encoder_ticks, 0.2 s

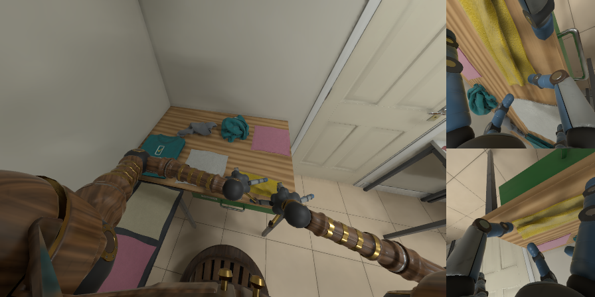R joints 78 59 -133 144 5 -91 62, 471 -220 843, 56 -8 -82, 81 26 53, 51, tips 0 -35 179, 146 0 157, 0 35 178, -146 0 158. L joints 37 59 -117 131 15 -94 113, 521 2 842, 57 -7 -82, -80 -26 -53, 50, tips 0 35 179, 146 0 157, 0 -35 179, -146 0 157. Torso joints 352. Base. Head 11 49. Camera 112 13 1593, 64 12 -76, 18 -98 0
2932,2720,540,3690,2100,1017,2748,51,0,-35,179,146,0,157,0,35,178,-146,0,158,2466,2724,720,3535,2221,982,3331,50,0,35,179,146,0,157,0,-35,179,-146,0,157,352,0,0,2048,2168,2605

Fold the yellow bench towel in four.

2930,2719,564,3705,2150,996,2737,51,0,-36,178,146,0,157,0,36,179,-145,0,159,2483,2728,736,3555,2271,971,3315,51,0,35,179,146,0,157,0,-36,179,-146,0,157,352,0,0,2048,2168,2605
